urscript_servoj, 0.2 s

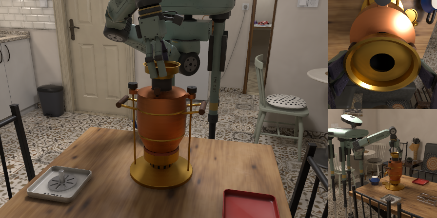R joints 49 116 -70 79 -56 104 -48, 732 24 334, 0 23 -97, -100 -2 0, 103. Torso joints 598. Base. Camera 1523 216 522, -91 -22 -35, -23 97 1
servoj([0.8496, 2.0224, -1.2283, 1.3857, -0.9747, 1.8094, -0.8399])
rq_move(36)
set_torso([0.598])
set_base([0.000, 0.000, 0.0000])

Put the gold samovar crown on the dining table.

servoj([0.8484, 2.0237, -1.2280, 1.3829, -0.9740, 1.8112, -0.8409])
rq_move(58)
set_base([0.000, 0.000, 0.0001])
